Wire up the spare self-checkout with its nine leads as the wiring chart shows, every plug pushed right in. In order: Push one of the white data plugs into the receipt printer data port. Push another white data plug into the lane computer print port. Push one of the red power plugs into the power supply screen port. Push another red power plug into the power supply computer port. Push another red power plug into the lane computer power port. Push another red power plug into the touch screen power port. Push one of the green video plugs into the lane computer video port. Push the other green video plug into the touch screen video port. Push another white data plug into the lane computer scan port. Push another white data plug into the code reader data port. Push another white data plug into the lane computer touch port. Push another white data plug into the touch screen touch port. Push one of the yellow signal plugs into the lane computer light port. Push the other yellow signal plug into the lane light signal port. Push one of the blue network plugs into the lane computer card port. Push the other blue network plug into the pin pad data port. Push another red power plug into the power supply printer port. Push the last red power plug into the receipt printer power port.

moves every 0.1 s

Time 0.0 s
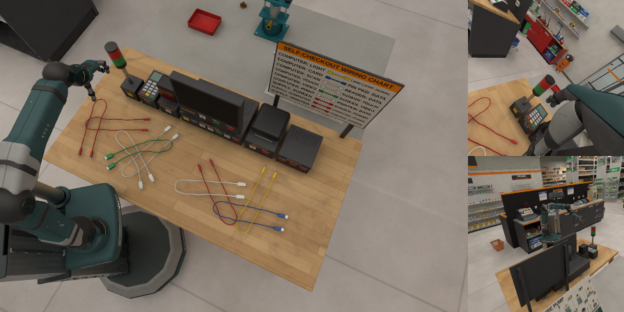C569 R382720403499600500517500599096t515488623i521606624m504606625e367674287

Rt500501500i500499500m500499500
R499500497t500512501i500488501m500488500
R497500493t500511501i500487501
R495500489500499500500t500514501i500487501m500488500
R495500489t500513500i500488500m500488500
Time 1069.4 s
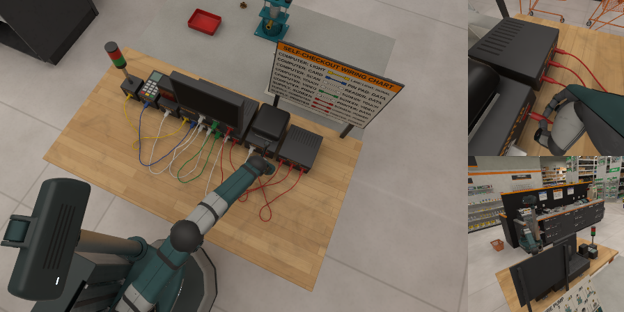C569 R532801359475573563572558461001t519534607i520555608m506545562e468718271

R500502501
R500502501
hold
R500502500
R501503501
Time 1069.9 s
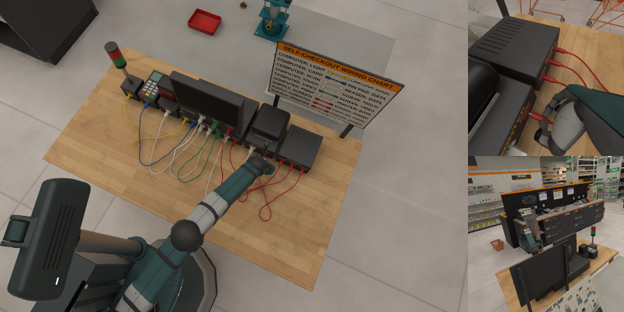C569 R532802359475573563572558461001t519534607i520555608m506545562e468719271

R501501500i501491494
R502499500t501509495i501489493
R502498500t502511494i502488492
R500499502t502510495i501489493
R498499502t502511494i501488492
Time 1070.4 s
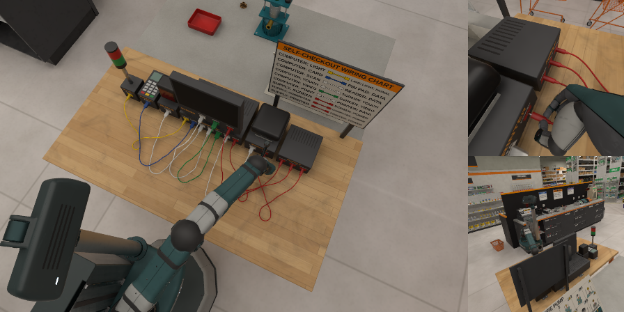C569 R532802359475573563572558461001t518534607i519554608m506545562e468720271

R498500502t502513493i503487491
R500500502t502515492i503486490
R502500502t502516491i503484489
Ri503484488
R502500502
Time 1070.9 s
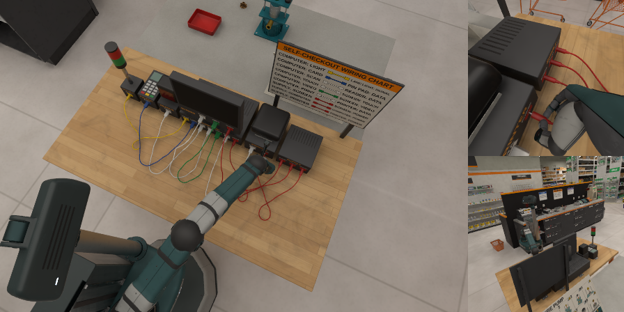C569 R532802360475573563572558461001t519534607i519554608m506545562e468720272

hold
hold
hold
hold
hold
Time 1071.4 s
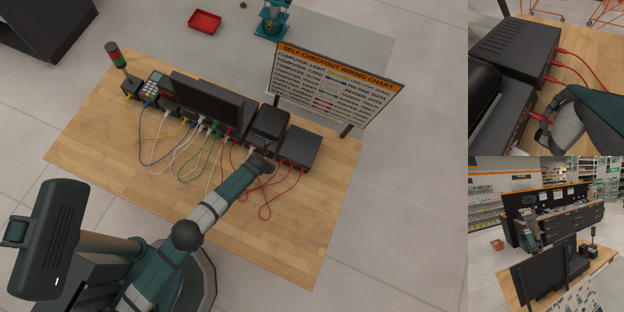C569 R532802360475573563572558461001t519534607i519554608m506545562e468720272

hold
R502499501
Rt504524485i505478482m500500501
R502499502t504528480i506475477
R502499503t505529479i507474477
R503499504
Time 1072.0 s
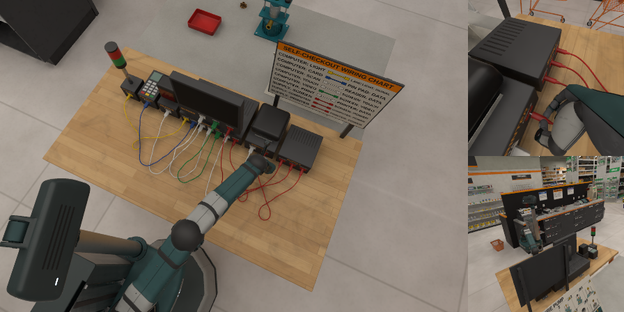C569 R533801360475573563572558461000t518534607i519554608m506545563e468720272

R503500505
R503500506500499500500
R504499507
R504499508
R504499509t504528478i507473476
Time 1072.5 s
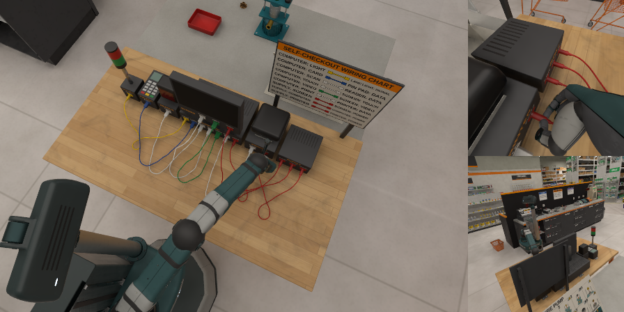C569 R533801362474574563572558462000t518535607i519555609m506545563e469722273

R503500507
R503500507
R503500507
hold
hold
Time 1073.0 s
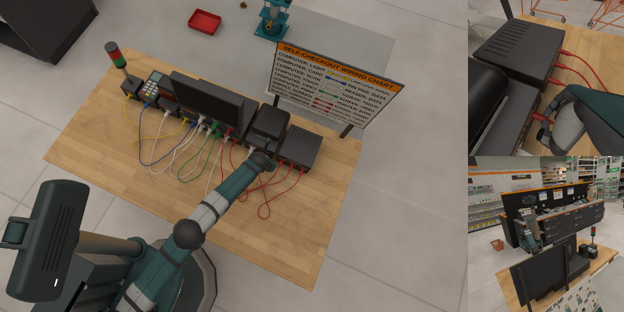C569 R534801362474574563572558461000t516536606i518555609m506545563e469724273

R502500503t504522486i505477483
R501500501t502508496i502491495
Rt500499500i500501500
Rt500497500i500503500
Rt500495500i499505500
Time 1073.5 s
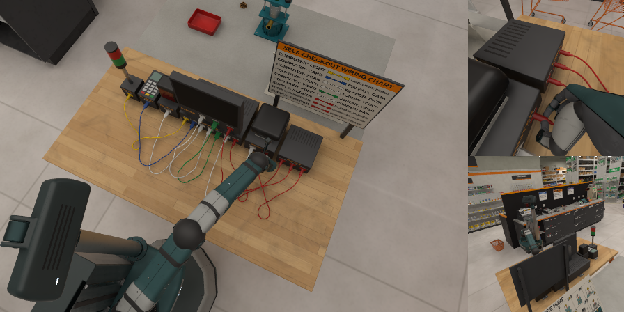C569 R534801362475573563572558462003t516534606i519557609m506545563e469723273

R500500500t501491501i499510499m500499505
R501495496500501500500t501492500i499509498m500500506
R502490492t501499500i499504499m500500506
R500489487500501500500m500500506
R496490482500501500500i500498500m500499505
